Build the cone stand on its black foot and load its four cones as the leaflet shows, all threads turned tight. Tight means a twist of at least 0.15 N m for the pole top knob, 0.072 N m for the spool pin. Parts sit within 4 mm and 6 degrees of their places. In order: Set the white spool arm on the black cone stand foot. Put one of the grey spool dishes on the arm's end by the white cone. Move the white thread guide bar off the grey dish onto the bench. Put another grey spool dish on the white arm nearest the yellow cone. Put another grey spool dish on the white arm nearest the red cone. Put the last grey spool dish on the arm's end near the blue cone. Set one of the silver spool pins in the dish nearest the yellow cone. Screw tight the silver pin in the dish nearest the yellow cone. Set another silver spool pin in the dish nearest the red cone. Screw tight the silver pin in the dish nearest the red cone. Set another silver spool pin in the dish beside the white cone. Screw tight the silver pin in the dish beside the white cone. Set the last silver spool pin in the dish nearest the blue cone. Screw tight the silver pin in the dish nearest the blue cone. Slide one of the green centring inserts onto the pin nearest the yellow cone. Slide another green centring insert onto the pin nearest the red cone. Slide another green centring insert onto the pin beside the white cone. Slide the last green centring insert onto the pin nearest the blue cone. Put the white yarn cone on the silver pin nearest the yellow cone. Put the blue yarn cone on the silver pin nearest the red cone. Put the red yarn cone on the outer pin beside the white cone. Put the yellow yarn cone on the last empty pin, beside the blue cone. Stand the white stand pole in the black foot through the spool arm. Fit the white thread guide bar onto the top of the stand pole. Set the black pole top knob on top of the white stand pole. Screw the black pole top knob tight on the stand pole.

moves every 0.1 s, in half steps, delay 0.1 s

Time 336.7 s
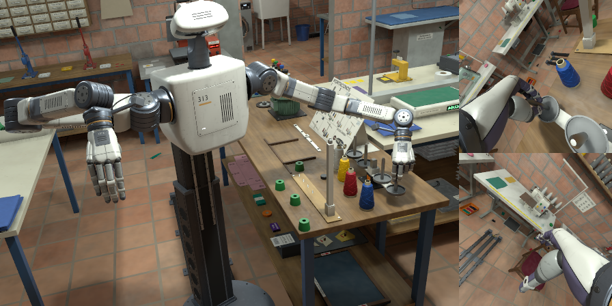C526 R419624478500600500526500403096t515488623i521606624m504606625r487607622l472604602e341596541 L638715608501600499548500588003t516463624i524445625m506445625r490458556l478459551e582651662

L500500500502610502500
L500498498502588502500
L500498498502550502500
L500498500
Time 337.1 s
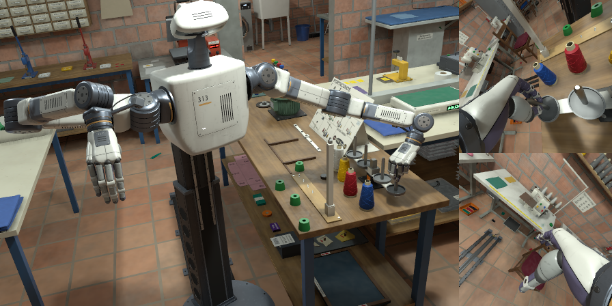C526 R419624478500600500526500403096t515488623i521606624m504606625r487607622l472604602e341596541 L639715608500600499588500548003t516463624i524445625m506445625r490457556l478458551e590649645

L498500500502504500500
Lt497487495i498507497m500506497
Lt497490496i498506498m500504498
hold
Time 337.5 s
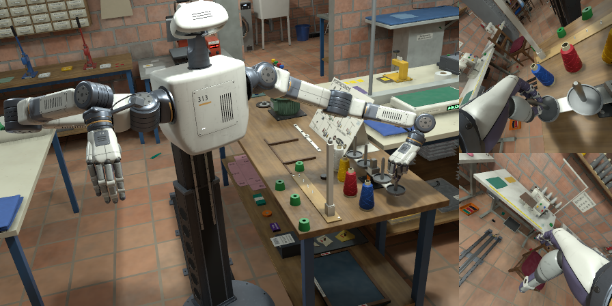C526 R419624478500600500526500403096t515488623i521606624m504606625r487607622l472604602e341596541 L639715608500600500589500546003t516463624i524444625m506445625r490457556l478458551e590649645

hold
Lt497490496
L500500502
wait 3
L498500502500496500500t498495499i499503499m500502499
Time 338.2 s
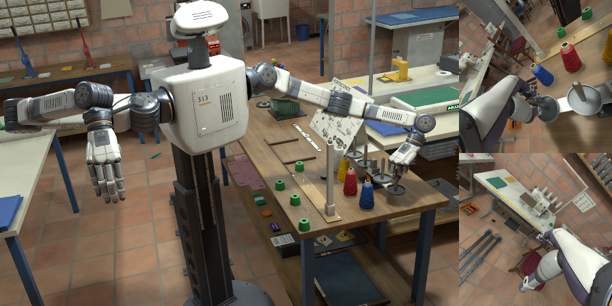C526 R419624478500600500526500403096t515488623i521606624m504606625r487607622l472604602e341596541 L639715608500600500589500546003t516463624i524444626m506445625r490457556l478458551e590649645

L498500502500492500500t500499500i500500501m500500501
L500498502500484500500t500502500i500498500m500498500
L500500500500472500500t500504500i500496500m500496500
L500502500500442500500i500496499m500496499
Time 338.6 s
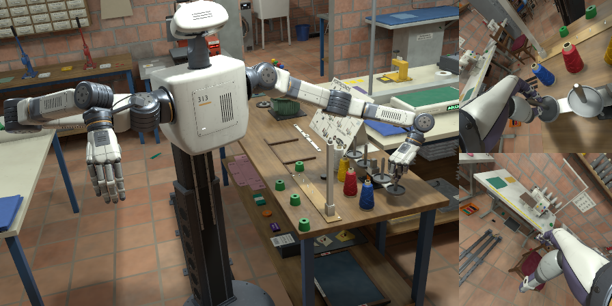C526 R419624478500600500526500403096t515488623i521606624m504606625r487607622l472604602e341596541 L639715608500600500585500553007t516465624i524443626m505443625r490457556l478458551e589650648

L500502500500414500500t500503500
L500498502500396500500t500501500i500496500m500497500r500501502l500501501
L498498500498392500500i500498500r500502506l501503503
L498498500498390500500r500502504l501502506
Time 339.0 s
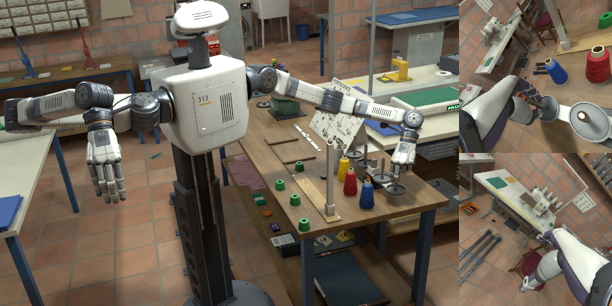C526 R419624478500600500526500403096t515488623i521606624m504606625r487607622l472604602e341596541 L639715608500600501551499586013t515468624i524439626m505440625r490457556l478458551e583651660

L500500500498392498500m501499500r500503504l501501504
L502498500500392498500r500502504l500500502
L500498498500400498500l500500502e440518548
L500498498498432498500t499501500
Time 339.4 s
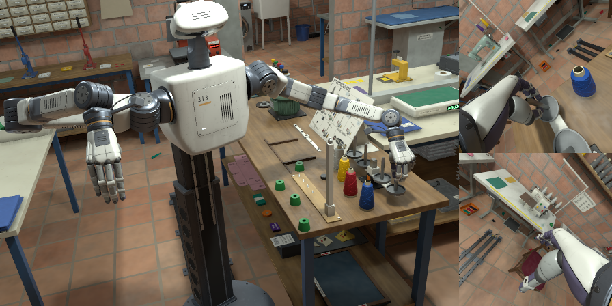C526 R419624478500600500526500403096t515488623i521606624m504606625r487607622l472604602e341596541 L639715609500600501472499596015t516468624i524438626m506438625r490461562l478460556e568652679

L500500498498468498500r500500502
Ll500500502
hold
Lr500499501
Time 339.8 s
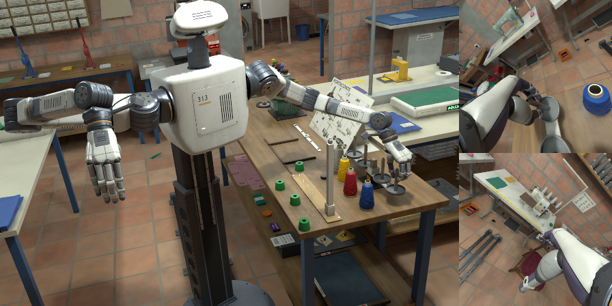C526 R419624478500600500526500403096t515488623i521606624m504606625r487607622l472604602e341596541 L639715608501600500452500588016t515469624i524438626m506438625r490461565l478460558e566654680

hold
Lt500496500i500505500m500504500
L500500500500502502500t500495500i500506500l501501501
L500502500500506502500i500506500m500504500
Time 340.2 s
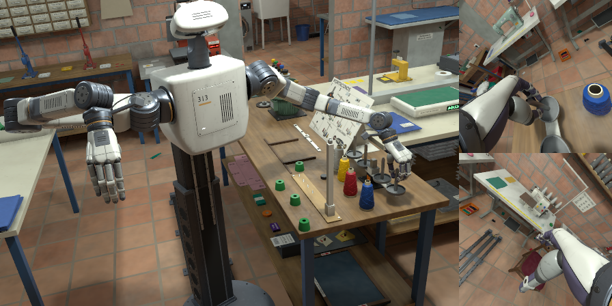C526 R419624478500600500526500403096t515488623i521606624m504606625r487607622l472604602e341596541 L638715608500600500453500588010t515467624i524441626m506440625r490460566l478461559e566654680

L500502500500508500500t500496500i500506499m500504500
L500502500500510500500t500501500i500506500m500504501
L500500500500510500500i500501500m500505500
L500500500500510500500t501492498i499504499m500502499l500500499
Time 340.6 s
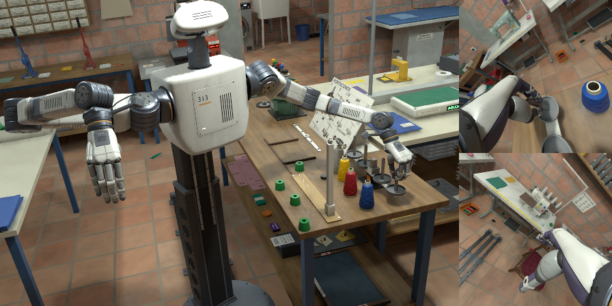C526 R419624478500600500526500403096t515488623i521606624m504606625r487607622l472604602e341596541 L639715608500600500457500590007t515466625i525445626m507443626r490460566l479461560e566654680

L500502502500516500500t502483495i498506497m499504497r500500497l500500498
L500502502500526500500t502479493i498509496m499506496l501500497
L500500502500552500500t501485495i498508497m499505497
L500500500500580500500t501485495i498509497m500507497r500500497l501499497
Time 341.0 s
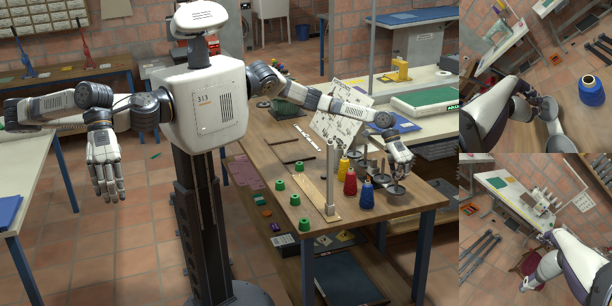C526 R419624478500600500526500403096t515488623i521606624m504606625r487607622l472604602e341596541 L638715609500600500475500597003t515463624i525446626m506444625r491460563l479461557e569653677

L502500500500600500500t501485495
L502500498500604500500t500483494i497511496m500508496r500500497l500500498
L502500500500604500500t500481492i496511495m500508496r500500497l500500498
L500500500500604500500t500480492i496512495m500508496l500500498
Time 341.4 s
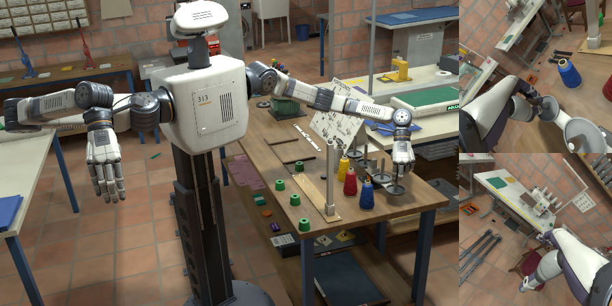C526 R419624478500600500526500403096t515488623i521606624m504606625r487607622l472604602e341596541 L638715608500600500542500591001t519462624i525445626m506445625r491460560l479461555e581651664

L500500502500604500500t499480492r499499497l500499498
L500500500502600500500t497481492i497515494l500499498
L500498500502570500500t494488495i497513495m500503498
L500498502r500499499l500499499
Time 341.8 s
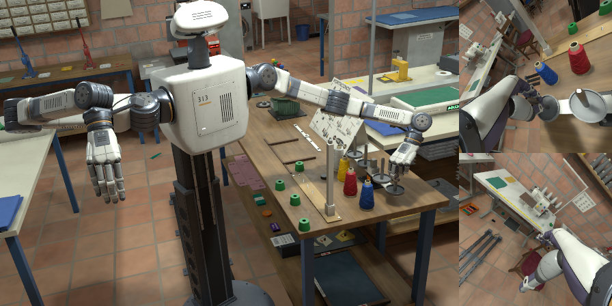C526 R419624478500600500526500403096t515488623i521606624m504606625r487607622l472604602e341596541 L639715608500600500587500549000t523459623i525443626m506448623r490459557l479460552e590649646

Lt491489496m500501499l500499499
L498500502500500500500t491487495i496514495m500502499r500499499
Lt491485494i496515494m500503499r500499499l500499499
Lt491484493m500503498r500498499
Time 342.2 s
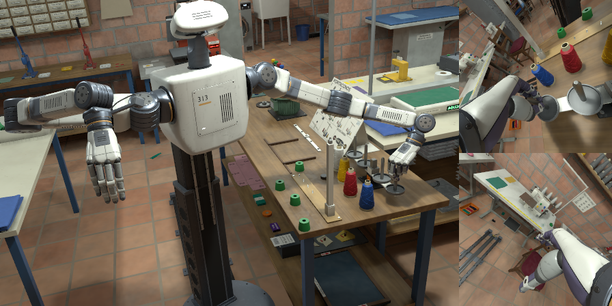C526 R419624478500600500526500403096t515488623i521606624m504606625r487607622l472604602e341596541 L638715608500600500589500546000t522459623i524443627m505448623r490458556l478458551e590649645

Li496516493
Lt491484493
Lt495489496i498512496m500502499
Lt497496499i500504499m500501500
Lt500501500i500499500m500499500
Lt500504500i500497500m500497500
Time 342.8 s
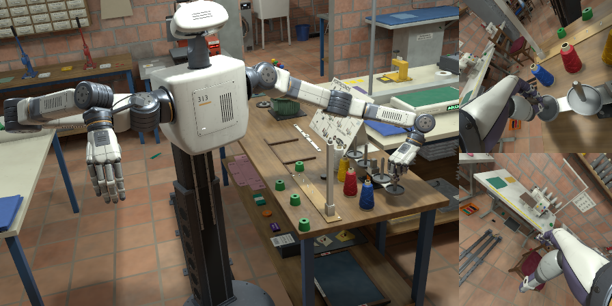C526 R419624478500600500526500403096t515488623i521606624m504606625r487607622l472604602e341596541 L638715608500600500589500547000t522459623i525443627m505448624r490457556l478458551e590649645

Lt499506500i500495500m500495500
Lt496514501i499488500m501486501r500501502l500502504
Lt495511501i499488499m501484501r500502506l500501503
Lt495508501i498491498m502485501r500502504l501502506
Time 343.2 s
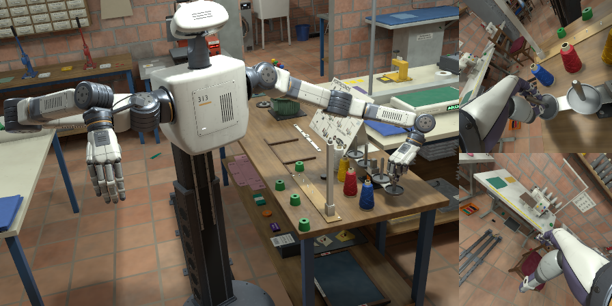C526 R419624478500600500526500403096t515488623i521606624m504606625r487607622l472604602e341596541 L638715608500600500589500546017t520468624i525433627m505439624r490457557l478459552e590649645

Lt496503500i498498498m502489501r500502506
Li499503499m501499501r500501505l500500503
Li500504500m500504500l500500502
Ll500500502
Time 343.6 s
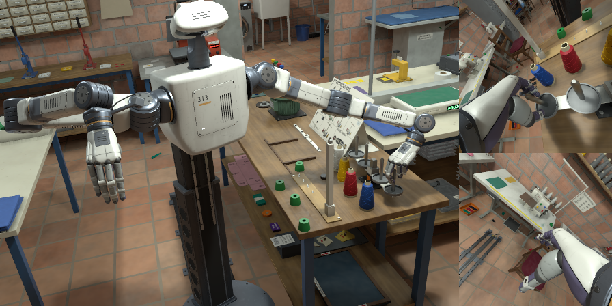C526 R419624478500600500526500403096t515488623i521606624m504606625r487607622l472604602e341596541 L638715608500600500589500546029t516473624i523430625m507428625r490460564l478460557e590649645

L500496500i500502500r500500502l501501502
L500478500m500502500
L500454500i500501500
L500430500
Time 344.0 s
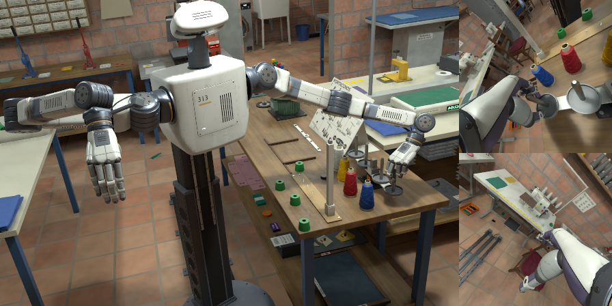C526 R419624478500600500526500403096t515488623i521606624m504606625r487607622l472604602e341596541 L638712608500600500589500546026t516473624i523432625m506432625r490460566l479461559e590648647

L496420501
L469432496e495464560
L435454490e483466581
L406480487
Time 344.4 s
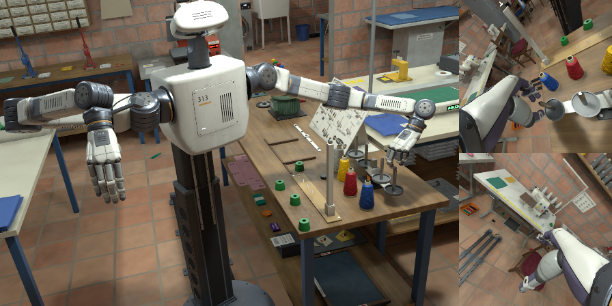C526 R419624478500600500526500403096t515488623i521606624m504606625r487607622l472604602e341597541 L635699608500600500589500546025t516474624i524433625m507433625r490460566l479461559e589642658

L393492485
L393504485
L402512486
L422520488
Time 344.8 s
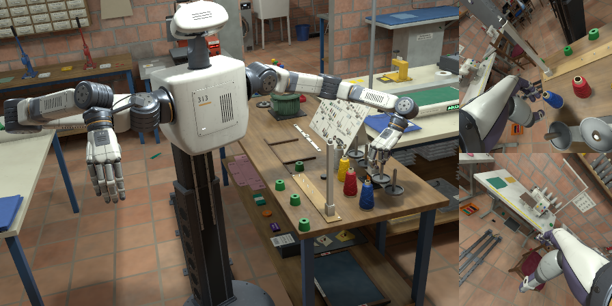C526 R419624478500600500526500403096t515488623i521606624m504606625r487607622l472604602e341597541 L615697605501600500589499546025t516474624i524433625m507433625r490460566l479461559e583639671

L446524492
L473516495
L490508500
L500502500
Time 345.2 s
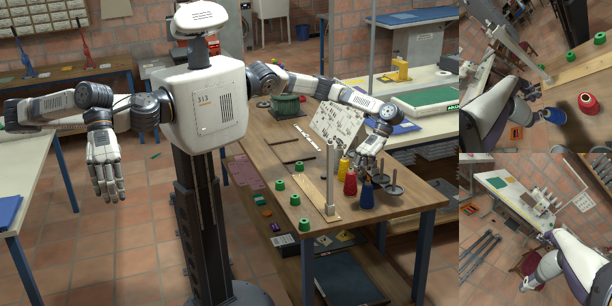C526 R419624478500600500526500403096t515488623i521606624m504606625r487607622l472604602e341597541 L606701604500600500589500546025t516474624i524433625m507433625r490460566l479461559e580641674

hold
hold
B497501503
B489504512
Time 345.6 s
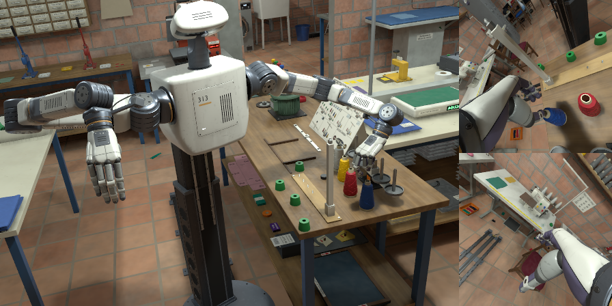C526 R419624478500600500526500403096t515488623i521606624m504606625r487607622l472604602e341597541 L606701604500600500589500547025t516474624i524433625m507433625r490460566l479461559e580642674

B476508526
B462514541
B451520552
B444524560
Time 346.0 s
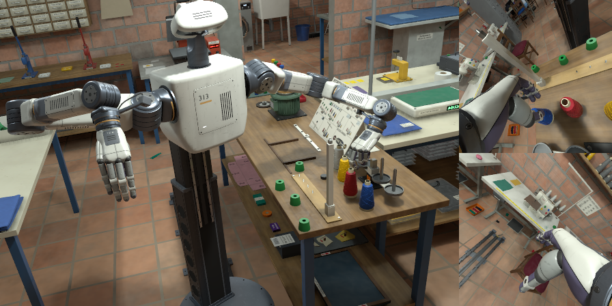C526 R428625485500600500534500406096t515488623i521606624m504606625r487607622l472604602e346597543 L603701626500600500584500554025t516474624i524433625m507433625r490460566l479461559e570641700

B442527563
B443530564
B449530559
B458528551
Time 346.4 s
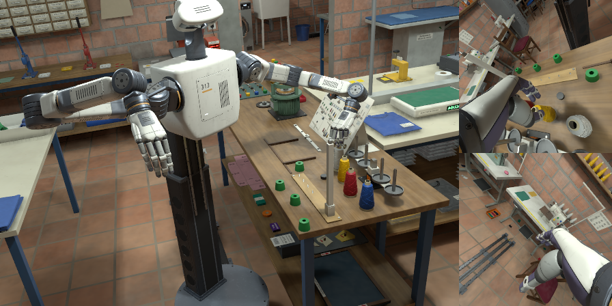C526 R444624506500600500548500412096t515488623i521606624m504606625r487607622l472604602e354597548 L596701672500600499575500566025t516474624i524433625m507433625r490460566l479461559e554642734

B469523539
L501500496 B481514525
B492506511
hold
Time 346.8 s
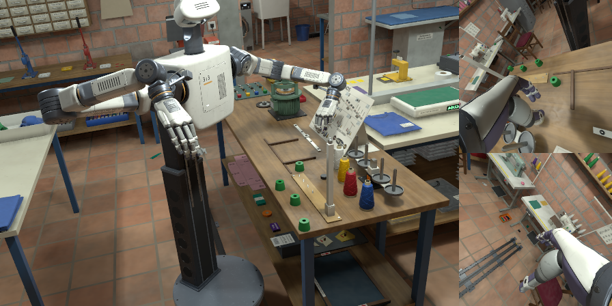C526 R457623524500600499558499419096t515488623i521606624m504606625r487607622l472604602e362597554 L588701707500600499566501575025t516474624i524433625m507433625r490460566l479461559e539642762

hold
hold
hold
hold
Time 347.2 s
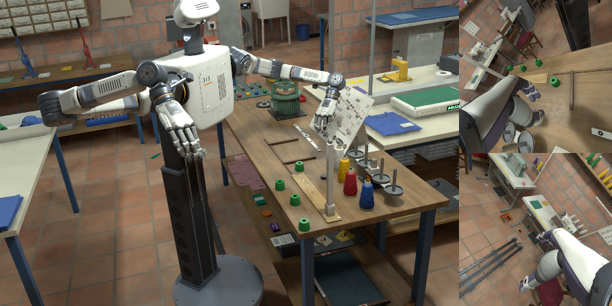C526 R457625522500600500558500419096t515488623i521606624m504606625r487607622l472604602e362597554 L588701705500600500566500575025t516474624i524433625m507433625r490460566l479461559e539642762

hold
hold
hold
hold
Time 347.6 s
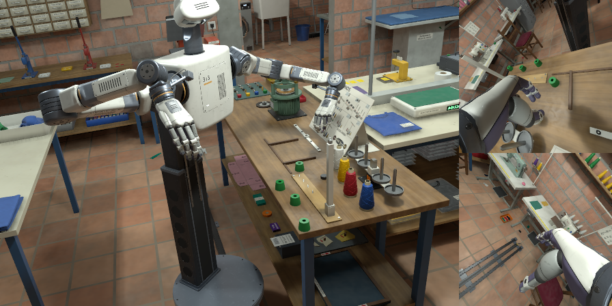C526 R457624523500600500558500419096t515488623i521606624m504606625r487607622l472604602e362597554 L587701706500600500566500575025t516474624i524433625m507433625r490460566l479461559e538641762

hold
L487510496500492500500t499508500i500492500m500492500
L473522487500482500500t499512500i500488500m500488500
L457538478500472500500
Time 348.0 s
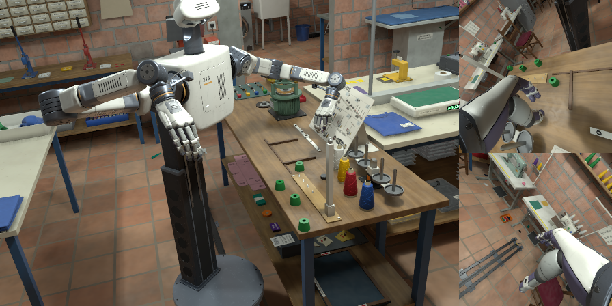C526 R457624523500600500558500419096t515488623i521606624m504606625r487607622l472604602e362597554 L587701706500600500565500576028t515475624i524431625m507432625r490460566l479461559e538642763

L448544471500464500500
L442550470500460500500
L439554469500458500500
L439554469498458500500
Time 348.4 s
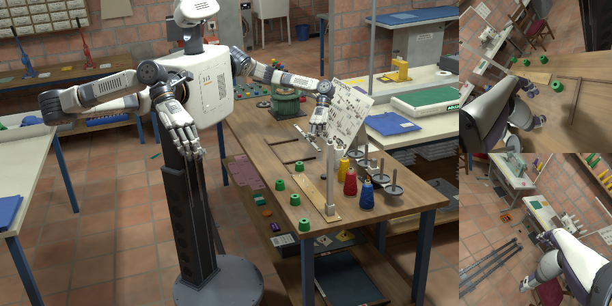C526 R457624523500600500558500419096t515488623i521606624m504606625r487607622l472604602e362597554 L577710701500600500547500588049t514485624i524421625m507421625r490460566l479461559e526649765

L439554467498458500500
L441552468500460500500
L444548472500462500500
L455538478500470500500
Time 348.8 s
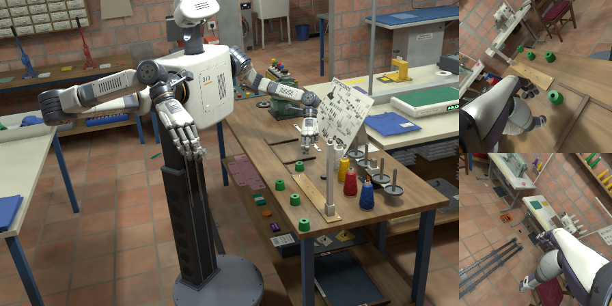C526 R457624523500600500558500419096t515488623i521606624m504606625r487607622l472604602e362597554 L564721694500600500517500598049t514486624i524421625m507421625r490460566l479461559e508657765

L468528484500478498500
L484516489500488500500
hold
hold
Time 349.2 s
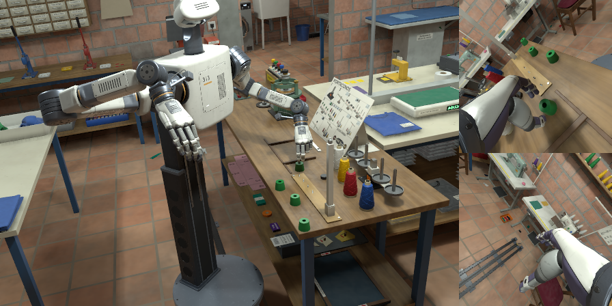C526 R457624523500600500558500419096t515488623i521606624m504606625r487607622l472604602e362597554 L559726691500600500504500600049t514486624i524421625m507421625r490460566l479461559e502660765

hold
hold
L496518501
L494536501500502498500
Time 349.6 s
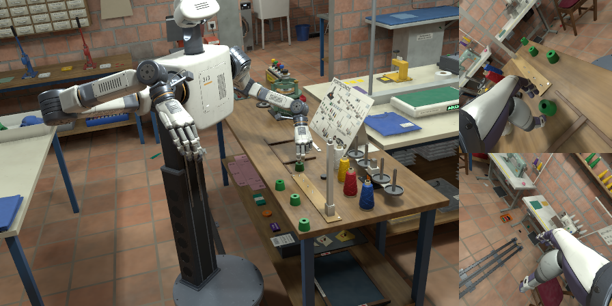C526 R457624523500600500558500419096t515488623i521606624m504606625r487607622l472604602e362597554 L559727691500600500504500600049t514486624i524421625m507421625r490460566l479461559e502660764

L494546501
L498540500
L500528500
L500512500
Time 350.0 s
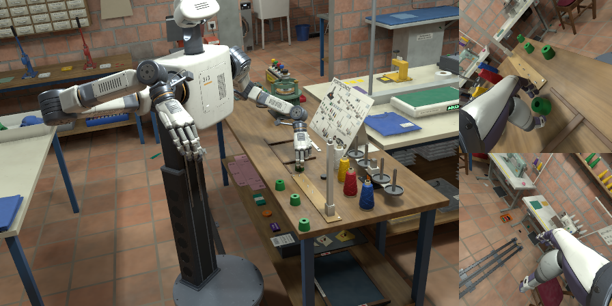C526 R457624523500600500558500419096t515488623i521606624m504606625r487607622l472604602e362597554 L558735691500600500505500600049t514486624i524421625m507421625r490460566l479461559e501663762

hold
hold
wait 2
L502498500
hold
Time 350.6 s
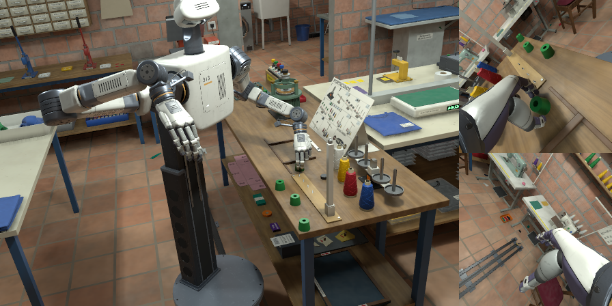C526 R457624523500600500558500419096t515488623i521606624m504606625r487607622l472604602e362597554 L558735691500600500505500600049t514486624i524421625m507421625r490460566l479461559e501663762

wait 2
Lt501494500i500505500m500505500
hold
Lm500505500
Lt500496500i500504500m500505500
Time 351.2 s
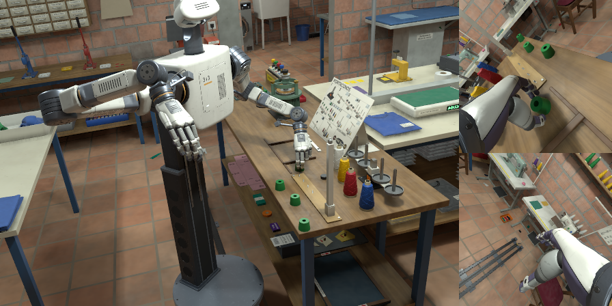C526 R457624523500600500558500419096t515488623i521606624m504606625r487607622l472604602e362597554 L558735691500600500505500600040t515481624i524425625m507425625r490460566l479461559e501663762

Lt500497500i500504500m500505500
Lt500497500i500504500m500505500
Lt500497500i500504500m500505500
Lt500501500i500504500m500499500
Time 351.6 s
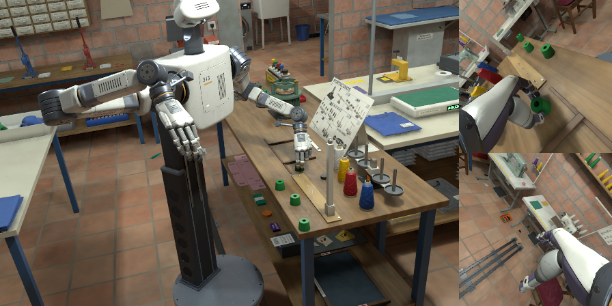C526 R457624523500600500558500419096t515488623i521606624m504606625r487607622l472604602e362597554 L558735691500600500505500600033t515478624i524429625m507430625r490460566l479461559e501663762

Li500504500m500499500
Lt500499500i500499500m500501500
Lt500492499i500501500m500505499r500500499
Lt501487498i499503499m500507498r500500497l500500497
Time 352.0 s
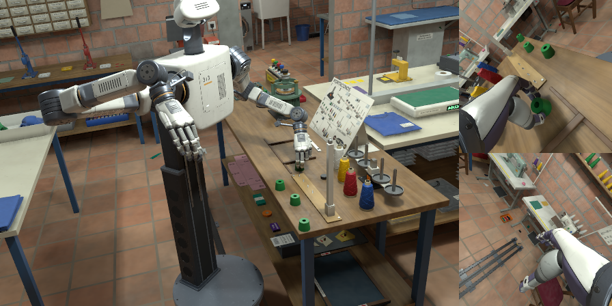C526 R457624523500600500558500419096t515488623i521606624m504606625r487607622l472604602e362597554 L558735691500600500505500600034t515479624i524431625m507430625r490460566l479461559e501663762

L500498500t500493499i500503500m500504499
L500486498t500493499i500503499r500500497
L500470498t500491498i500504499m499505498r500500497l501499498
L500462500l501499498
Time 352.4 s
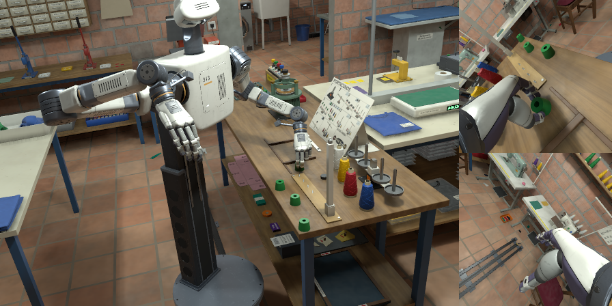C526 R457624523500600500558500419096t515488623i521606624m504606625r487607622l472604602e362597554 L558733691500600500505500600031t515477624i524431625m507431625r491460563l479461557e501662763

L500464502t501489498i499505499m500507498r500500497l501499498
L500478500r500500497l500500498
Ll500500498
Lr499500497l500500498
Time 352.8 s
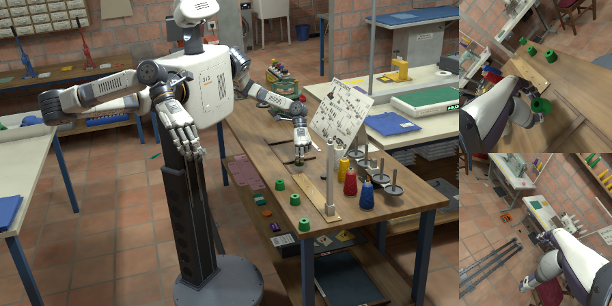C526 R457624523500600500558500419096t515488623i521606624m504606625r487607622l472604602e362597554 L558728691501600500505500600030t515477624i524432625m507432625r491460560l479460554e502660765

hold
hold
L509478496500494500500m499506498r500499499l500499499
L523456492500490500500
L538428487500484500500
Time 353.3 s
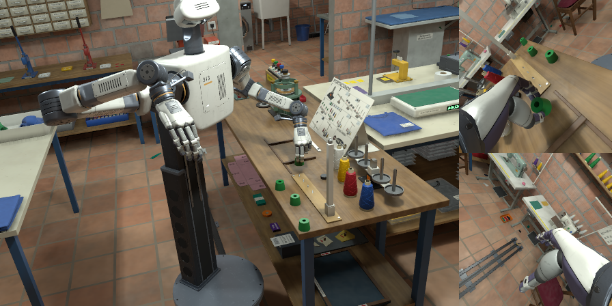C526 R457624523500600500558500419096t515488623i521606624m504606625r487607622l472604602e362597554 L559725690500600500502500600030t515477624i524432625m506432625r490460557l479459552e502659765

L546414483500480500500r500499499l500499499
L551402480500476500500
L555398479500476500500
L559398479500474500500r500498499
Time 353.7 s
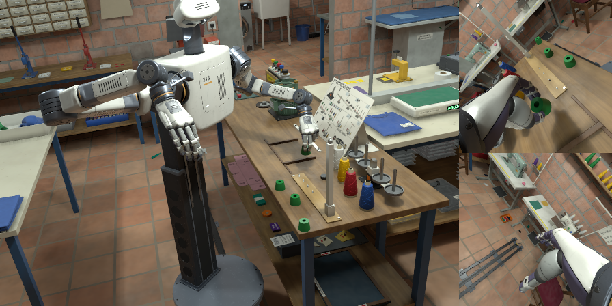C526 R457624523500600500558500419096t515488623i521606624m504606625r487607622l472604602e362597554 L568708687500600500488500599030t515477624i524431625m506432625r490459556l478458551e509657766

L563404476500472500500
L574422472500466500500
L586446468500462500500
L593472464500460500500
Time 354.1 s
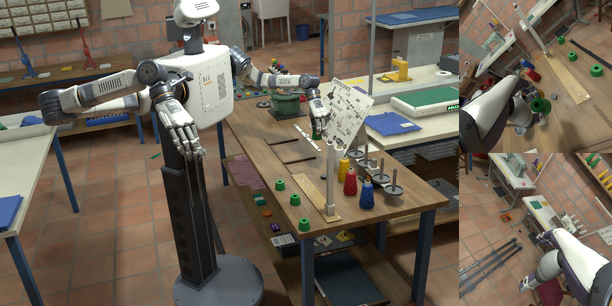C526 R457624523500600500558500419096t515488623i521606624m504606625r487607622l472604602e362597554 L581691682500600500469500595030t515477624i524431625m506432625r490457556l478458551e523654764

L595488464500458500500
L595500464500458498500t501488497i499506499
L593504464500458498500t501486497m500507498
L591508465502458498500t501485497i499507499
